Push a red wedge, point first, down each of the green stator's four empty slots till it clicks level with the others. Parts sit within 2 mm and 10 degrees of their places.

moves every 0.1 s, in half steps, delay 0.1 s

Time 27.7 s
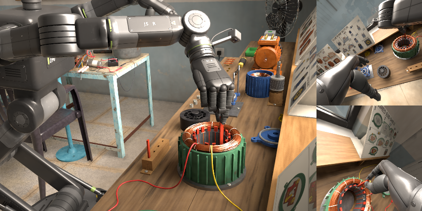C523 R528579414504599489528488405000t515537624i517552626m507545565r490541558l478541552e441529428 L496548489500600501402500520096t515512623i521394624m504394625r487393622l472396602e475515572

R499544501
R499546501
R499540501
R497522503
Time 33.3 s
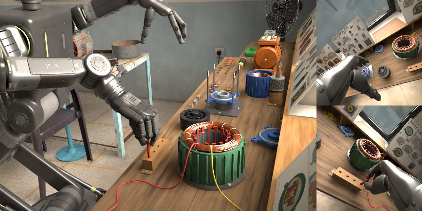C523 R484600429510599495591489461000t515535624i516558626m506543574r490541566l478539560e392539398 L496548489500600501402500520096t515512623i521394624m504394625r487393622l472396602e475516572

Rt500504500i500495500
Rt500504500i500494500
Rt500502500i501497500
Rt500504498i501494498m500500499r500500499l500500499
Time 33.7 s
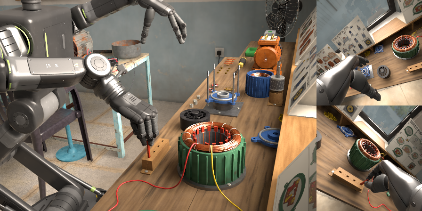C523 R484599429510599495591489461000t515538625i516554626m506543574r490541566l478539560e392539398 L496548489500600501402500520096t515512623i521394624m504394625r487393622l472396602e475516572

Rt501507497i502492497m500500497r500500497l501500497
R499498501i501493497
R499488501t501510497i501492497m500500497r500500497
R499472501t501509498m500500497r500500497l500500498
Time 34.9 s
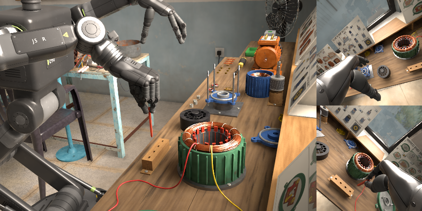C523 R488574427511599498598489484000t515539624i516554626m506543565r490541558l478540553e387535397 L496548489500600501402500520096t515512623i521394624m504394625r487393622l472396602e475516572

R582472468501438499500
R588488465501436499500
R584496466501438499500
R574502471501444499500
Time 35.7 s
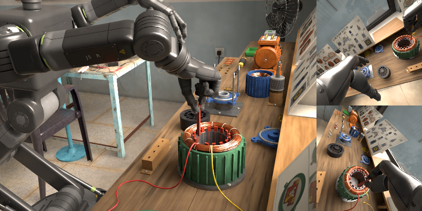C523 R516573417508599509580488559000t515539624i516554626m506544564r490542557l478541552e418535407 L497548489500600501402500520096t515512623i521394624m504394625r487393622l472396602e475515572

R499500501499496499500
hold
hold
R499506501496496502500
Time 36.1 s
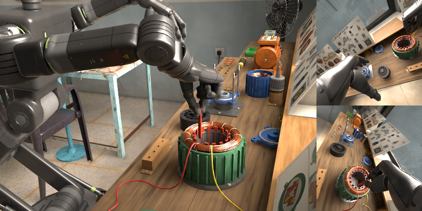C523 R517573416509599509578488562000t515539624i516554626m506544564r490542557l478541552e420536409 L496548489500600501402500520096t515512623i521394624m504394625r487393622l472396602e475515572

R499516501493492502500
R499518501
R499516501497498500500
R497514503
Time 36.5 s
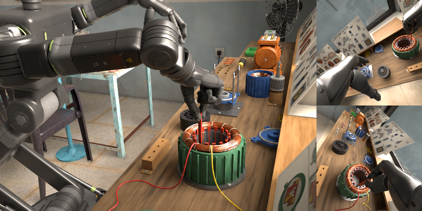C523 R517577416507600506575491565000t515539624i516554626m506544564r490542557l478541552e422537409 L497548489500600501402500520096t515512623i521394624m504394625r487393622l472396602e475515572

R497518503
R497530503
R499544501
R499548501
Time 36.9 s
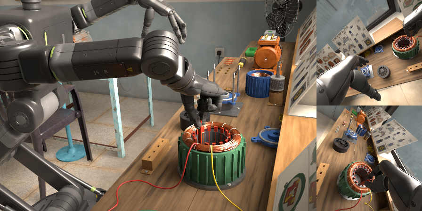C523 R517583416507600505575491565000t515539624i516554626m506544564r490542557l478541552e421540409 L496548489500600501402500520096t515512623i521394624m504394625r487393622l472396602e475515572

R499538501
R497520503
R497506503
hold
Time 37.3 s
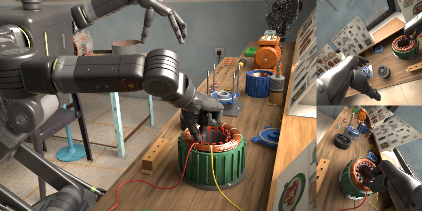C523 R517590416507600505575491565000t515539624i516554626m506544564r490542557l478541552e421544409 L496548489500600501402500520096t515512623i521394624m504394625r487393622l472396602e475515572

hold
Rt501504499i501496499
Rt500501500i500499500
Rt500499500i500501500
Rt500498500i500501500
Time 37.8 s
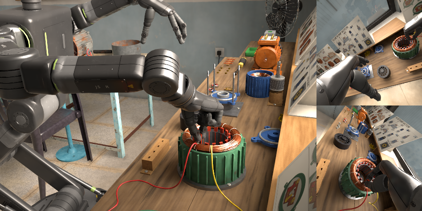C523 R517590416507600505575491565000t515539625i516554626m506544564r490542557l478541552e421544409 L496548489500600501402500520096t515512623i521394624m504394625r487393622l472396602e475515572

Rt500498500i500502500
Rt500497500i499503500
Rt500494500i499507500m500499503r500499502l500499502
Rm500499505r500499504l500500503
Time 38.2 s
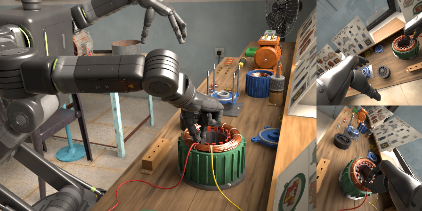C523 R517590416507600505575491565000t515536625i516557626m506544564r490542557l478541552e421544409 L497548489500600501402500520096t515512623i521394624m504394625r487393622l472396602e475515572

Rm500500504l501498505
Rm500500502l500500503
Rm500500502r500498503
Rm500500502r500498503l500500502
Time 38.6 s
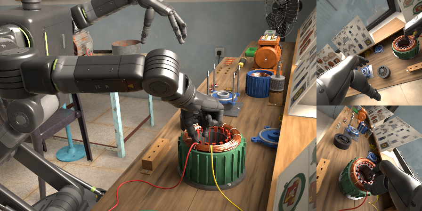C523 R517590416507600505575491565007t515531625i515562626m506544569r490541561l478540556e421544409 L496548489500600501402500520096t515512623i521394624m504394625r487393622l472396602e475515572

Rm500500502
Ri500500499m500500502r500500502
R503496508m500500502l501500501
R509494517m500500502r500501501
R512496519m500500502r500501501
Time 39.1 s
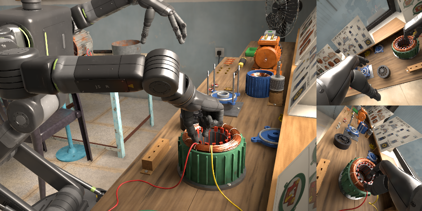C523 R517590416507600505575491565007t515531625i516562625m506544572r490539565l478540558e421544409 L496548489500600501402500520096t515512623i521394624m504394625r487393622l472396602e475515572

R507502513r500501501l500499501
R503510506
R500516503
R497518503
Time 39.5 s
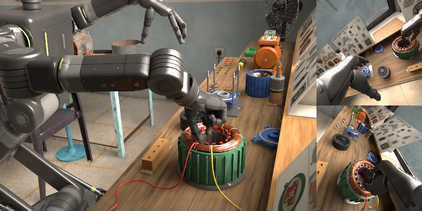C523 R519591419508600505575491565007t515531625i516562625m506543574r490540566l478539559e423544410 L497548489500600501402500520096t515512623i521394624m504394625r487393622l472396602e475515572

R497524503
R499528501
hold
hold
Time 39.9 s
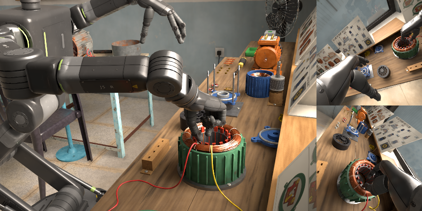C523 R519591419508600505576490565005t514533624i516562625m506543574r490540566l478539560e423545410 L496548489500600500402500520096t515512623i521394624m504394625r487393622l472396602e475515572

Rt502497501
hold
R500514503t502489501i499506500
R499492504t502481501i499512500
R496462504t502477500i499513500e494478497
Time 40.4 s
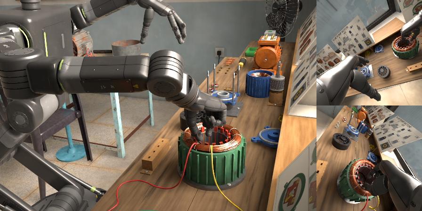C523 R519591419508600505575491565009t515530624i515565625m506544574r490540566l478539560e424545410 L496548489500600501402500520096t515512623i521394624m504394625r487393622l472396602e475516572

R490424505t501482500i500509500e489462495
R472402506t499493500e474458487
R451408514t499503500e457462479
R435424516t499507500e444472472
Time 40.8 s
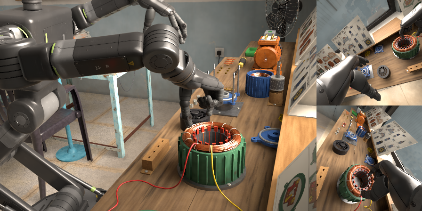C523 R516577420508600505575491565035t516510624i515576625m506544574r490540566l478539560e421538409 L497548489500600501402500520096t515512623i521394624m504394625r487393622l472396602e475515572

R431440518
R440458515
R458466513
R475480509
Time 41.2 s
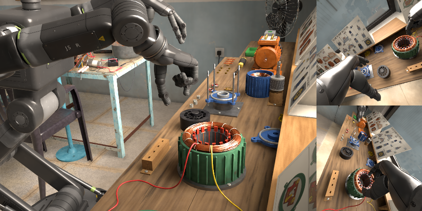C523 R503565422508600505575491565028t515517624i515576625m506544574r490540566l478539560e408534403 L496548489500600501402500520096t515512623i521394624m504394625r487393622l472396602e475515572

hold
hold
hold
R497496503
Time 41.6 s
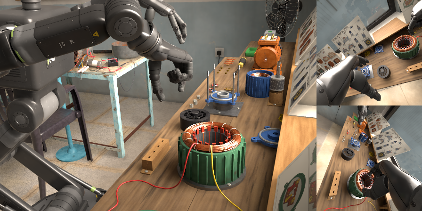C523 R501564423508600505575491565028t515517624i515576625m506544574r490540566l478539560e406534402 L497548489500600501402500520096t515512623i521394624m504394625r487393622l472396602e475515572

R497496503
hold
hold
hold
hold
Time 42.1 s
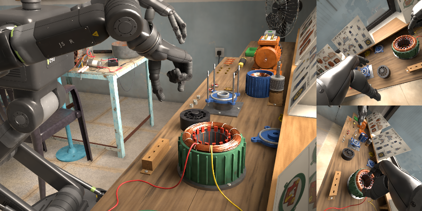C523 R501564423508600505575491565028t515517624i515576625m506544574r490540566l478539560e406534402 L496548489500600501402500520096t515512623i521394624m504394625r487393622l472396602e475515572

hold
hold
hold
hold
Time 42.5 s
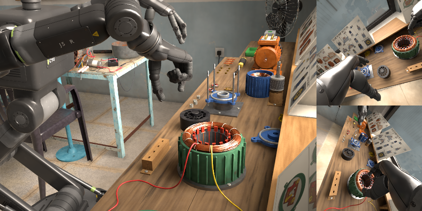C523 R501564423507600505575491565028t515517624i515576625m506544574r490540566l478539560e406534402 L496548489500600501402500520096t515512623i521394624m504394625r487393622l472396602e475515572

done
